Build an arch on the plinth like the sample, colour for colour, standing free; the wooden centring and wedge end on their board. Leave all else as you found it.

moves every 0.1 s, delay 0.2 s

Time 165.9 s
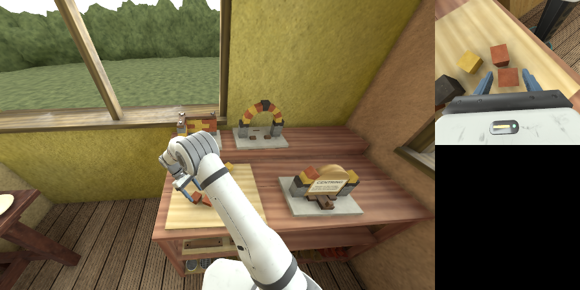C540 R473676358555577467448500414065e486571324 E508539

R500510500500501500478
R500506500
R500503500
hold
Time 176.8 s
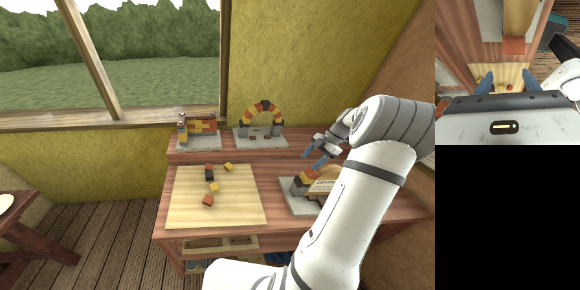C540 R596628371461592492517498401065e572536304 E508539

R443512501500496502500
R444514502499497502500
R444515502500497502500
R444516502500497502500
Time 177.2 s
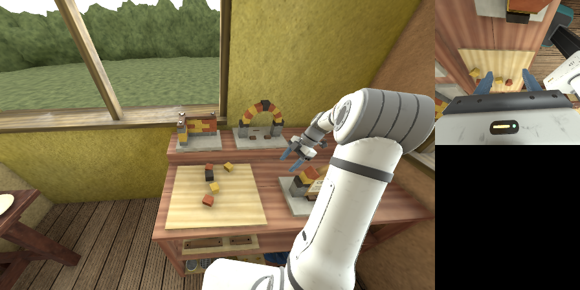C540 R573633371460591489522498402065e563533304 E508539

R444517501500497502500
R445518501500497502500
R446519501500497502500
R446520502500497502500
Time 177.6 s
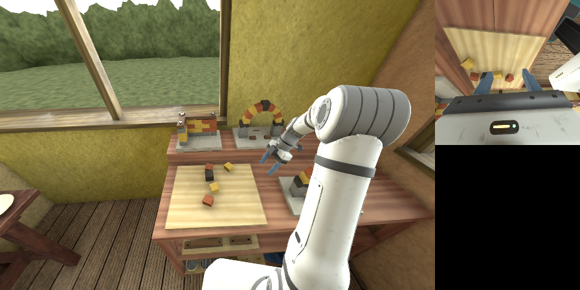C540 R550640372458590487526498403065e555533307 E508539

R446521502499497502500
R446521502500497503500
R446521501500497503500
R447521501500497502500
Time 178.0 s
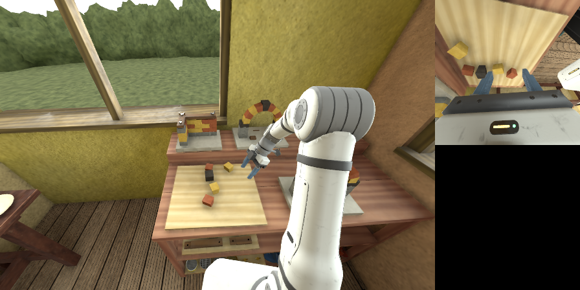C540 R528648373457589485530498405065e546536312 E508539

R447522502500497502500
R448523502500497502500
R455527501500497502500
R464529501500497502500
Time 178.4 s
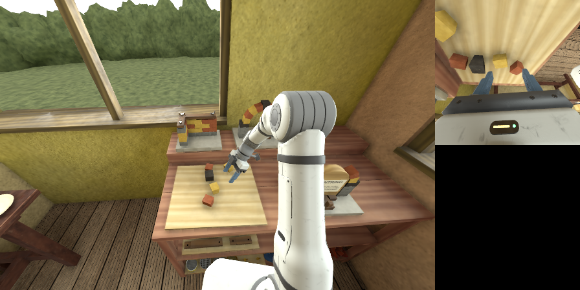C540 R509656373455588483534499406065e539539317 E508539

R479525501
R491517501
R498508500
R499504499
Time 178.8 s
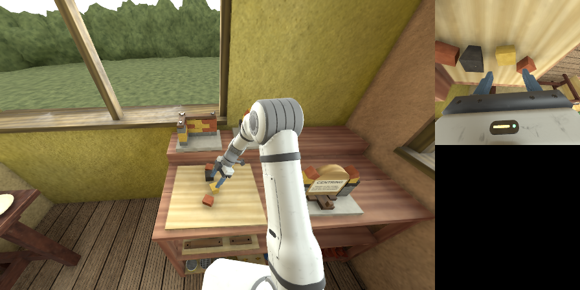C540 R494667373454587481538499407065e531546324 E508539

R500501500
hold
hold
hold
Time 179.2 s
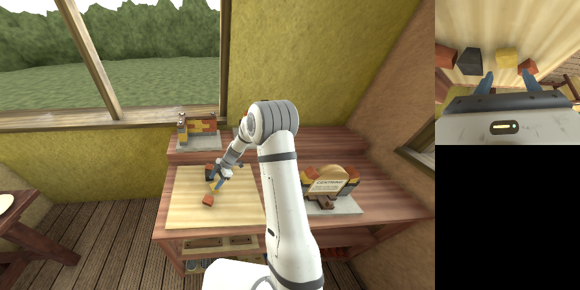C540 R494669373453586481538500407065e531547326 E508539

R500504499
R501509499500499501500
R501517499
R501523500
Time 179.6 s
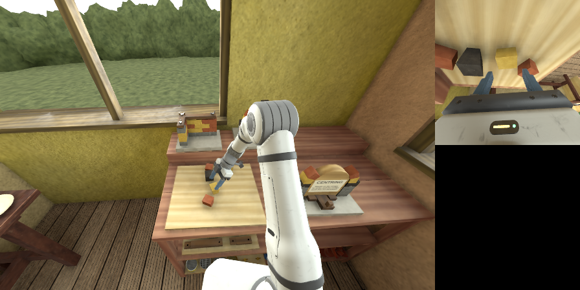C540 R494671373453586481538500407065e531548327 E508539

R500524499
R500520500
R500514500
R500510500501500500478
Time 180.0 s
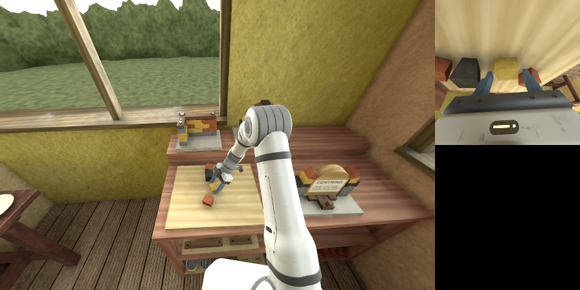C540 R494679373453586480538500408065e531552330 E508539

R500506500
R500503499
hold
hold
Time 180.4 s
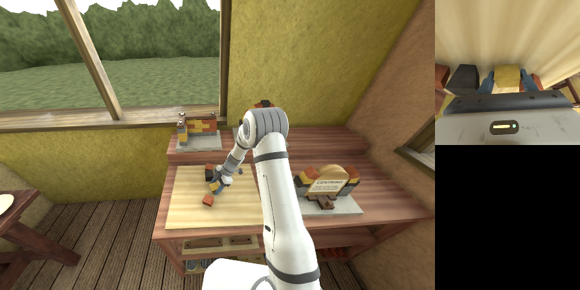C540 R494682373453586481538501408051e530555333 E508539

hold
R500500500500500500492
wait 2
R500494500
R500486500
R502472500500500499500
R508462500500501497500
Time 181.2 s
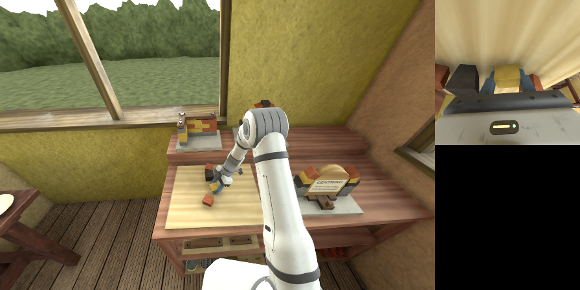C540 R494682373453586481538501408048e530555333 E508539

R522459499500502495500
R537462498500503493500
R548468498500504491500
R553474498501504490500
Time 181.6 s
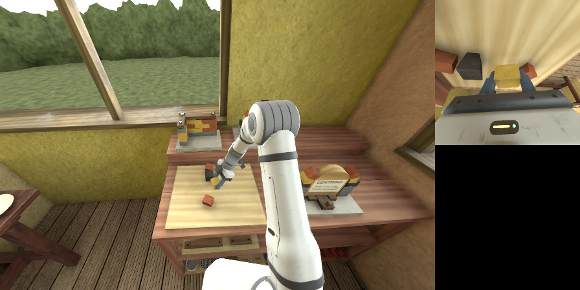C540 R500667373457588482537499407048e534544322 E508539

R555478497501504490500
R557480497501504491500
R557480497501504491500
R557480498501504491500
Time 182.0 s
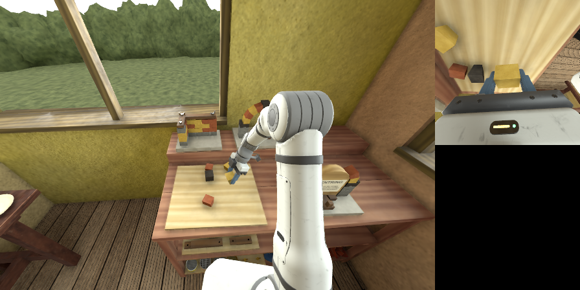C540 R518658372466593485531497405048e540538315 E508539

R557479498501504490500
R557480497501504490500
R557480497502504490500
R557479498502504491500
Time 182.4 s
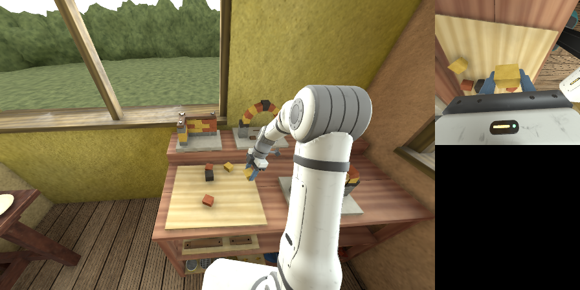C540 R541650371477597489525495403048e547533308 E508539

R557479498502505491500
R557479498502505491500
R557480497502504491500
R557479497502504491500
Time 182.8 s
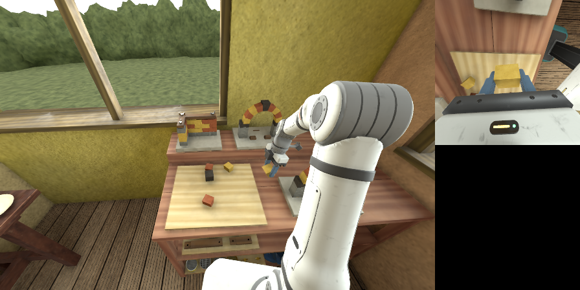C540 R566640370490599493517495402048e554529300 E508539

R557479498502504491500
R557479498503504490500
R557480498503504490500
R557481498503504491500
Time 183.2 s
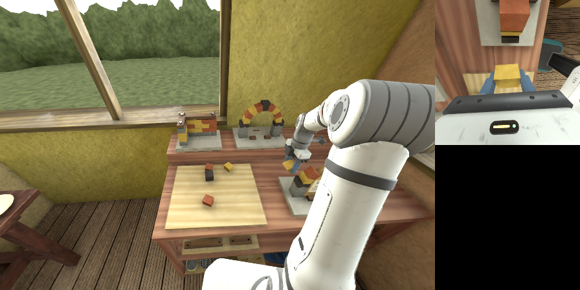C540 R589632369502600496511496401048e558528296 E508539

R554488498503504492500
R548498498502504493500
R531506499502503495500
R515510500501501497500
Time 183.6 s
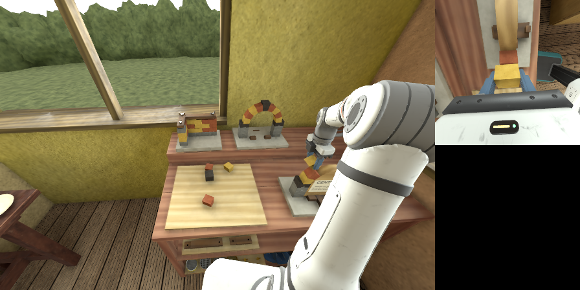C540 R608626368512599500506499400048e562528294 E508539

R504508500
R501504500500500499500
R501501500
hold
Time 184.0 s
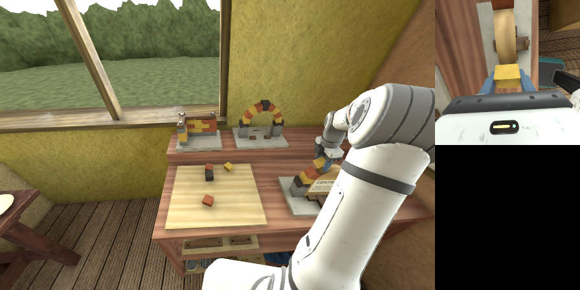C540 R617629368517599501503500400048e565530296 E508539

hold
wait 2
R500504499
R501509499
R501511499
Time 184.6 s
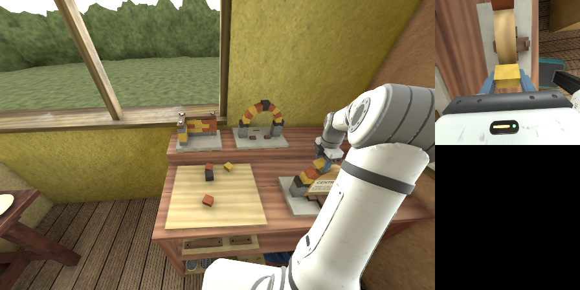C540 R617630368517599501503500400048e565530296 E508539

R501510499500500501500
R501508499
R501507499
R500504500
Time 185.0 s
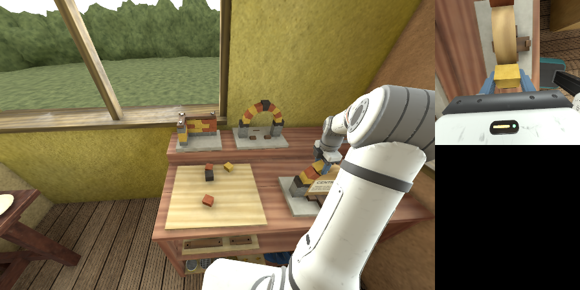C540 R618634368516599501503500400048e567531298 E508539

hold
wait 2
R500499500500500500517
hold
hold
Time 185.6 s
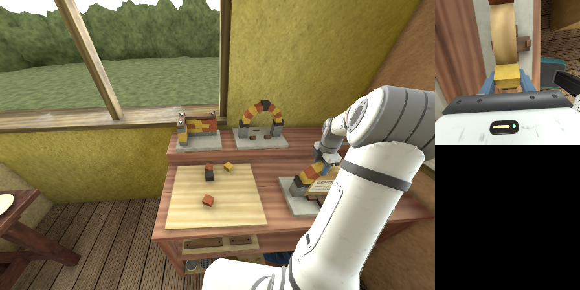C540 R618635368516599501503500400048e567531298 E508539

hold
hold
hold
hold
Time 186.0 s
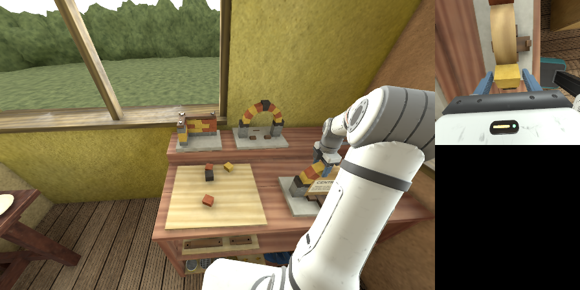C540 R618635368516599501503500400065e567531298 E508539

hold
R499494500
R498486500
R494473502501498500500
R487467505501497499500
R471477512501494499500
R456494519501492499500
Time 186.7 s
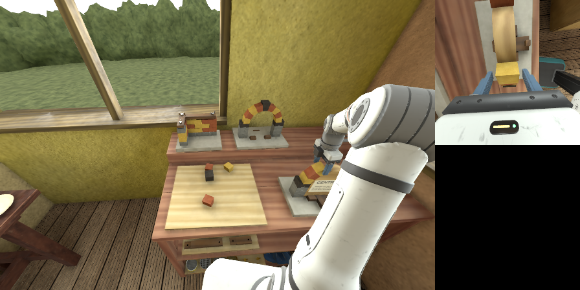C540 R617630368516599501504501400065e565530296 E508539

R449510523501490499500
R449517523501490498500
R450521522501490498500
R450522523501490498500
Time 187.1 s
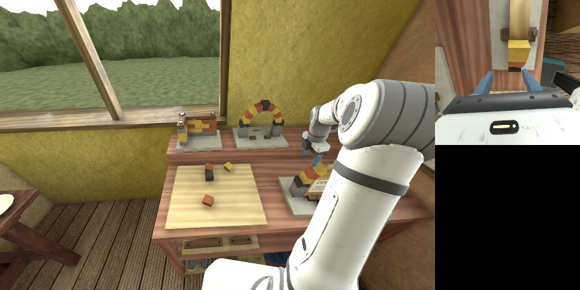C540 R599627376518598505516502401065e557528296 E508539

R450522523502490499500
R450521523502491499500
R450521522502491498500
R450521523501490498500
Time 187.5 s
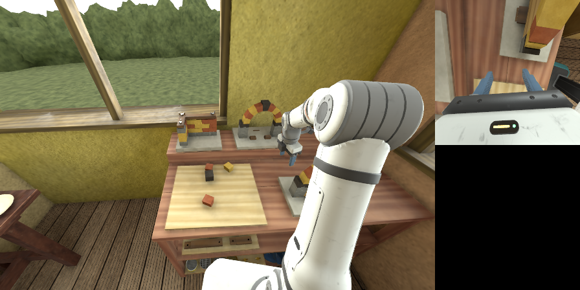C540 R581634384520598509528503404065e552530301 E508539

R450522523501490498500
R451521523501490498500
R451521522501490498500
R450521523501490498500
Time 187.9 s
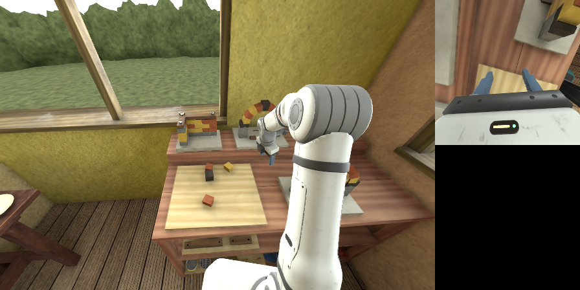C540 R561643393522597513541503409065e545534309 E508539

R450522523502490498500
R450522523502490497500
R451522522501491497500
R453523522501491497500
